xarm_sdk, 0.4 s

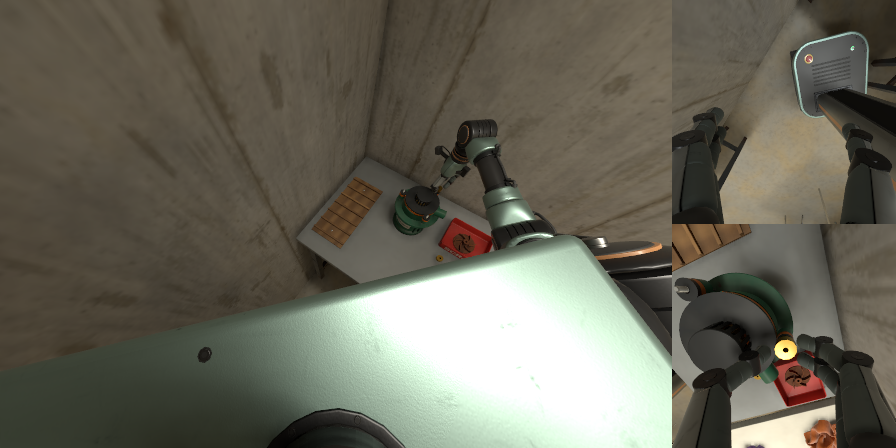R 484 -486 202, -1 0 -100, 40 -92 0, 28, tips 0 -23 145, 12 22 146, -12 22 147. L 70 275 53, 0 0 -100, -27 -96 0, 126, tips 0 75 146, 12 -74 147, -12 -74 147. Base. Camera 111 -15 867, 42 -10 -90, -23 -97 0
right.set_servo_cartesian([484.4, -486.0, 201.8, -179.8, 0.5, 23.3])
right.set_gripper_position(189)
right.move_thumb(0.0, -23.1, 145.2)
right.move_index(11.5, 21.8, 146.2)
right.move_middle(-11.5, 22.2, 146.5)
left.set_servo_cartesian([69.8, 274.6, 53.4, -179.9, 0.0, -15.6])
left.set_gripper_position(850)
left.move_thumb(0.0, 75.0, 145.5)
left.move_index(11.5, -73.6, 146.7)
left.move_middle(-11.5, -73.9, 146.8)
base.move(0.0, 0.0, 0.0)

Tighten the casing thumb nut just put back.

right.set_servo_cartesian([483.7, -487.6, 201.8, -179.8, 0.4, 77.3])
right.move_thumb(0.0, -22.4, 145.1)
right.move_index(11.5, 21.1, 146.1)
left.set_servo_cartesian([69.9, 274.6, 53.5, -179.9, 0.0, -15.6])
left.move_thumb(0.0, 75.2, 145.4)
left.move_index(11.5, -74.1, 146.5)
left.move_middle(-11.5, -74.0, 146.7)
base.move(-0.1, -0.1, 0.0)
